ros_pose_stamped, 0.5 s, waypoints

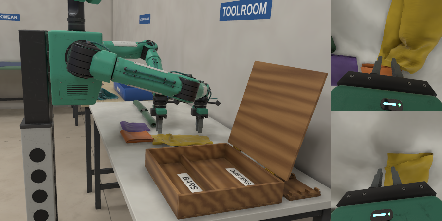R 659 18 887, 1 -2 -100, -4 -100 2, 26. L 448 36 889, 0 0 -100, -5 -100 0, 27. Base. Camera 34 -1453 1378, 28 93 -24, 96 -28 4
right_pose: {position: {x: 0.6593, y: 0.0176, z: 0.8865}, orientation: {x: 1.000, y: -0.018, z: 0.003, w: 0.010}}
right_gripper: {position: 0.0257}
left_pose: {position: {x: 0.4477, y: 0.0357, z: 0.8893}, orientation: {x: 1.000, y: -0.023, z: -0.002, w: 0.002}}
left_gripper: {position: 0.0270}
base: {forward: 0.0000, left: 0.0000, turn_left: 0.000}

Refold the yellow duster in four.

right_pose: {position: {x: 0.6547, y: 0.0216, z: 0.8723}, orientation: {x: 1.000, y: -0.018, z: 0.001, w: 0.000}}
left_pose: {position: {x: 0.4470, y: 0.0340, z: 0.8718}, orientation: {x: 1.000, y: -0.023, z: -0.001, w: 0.002}}
base: {forward: 0.0001, left: 0.0000, turn_left: 0.000}
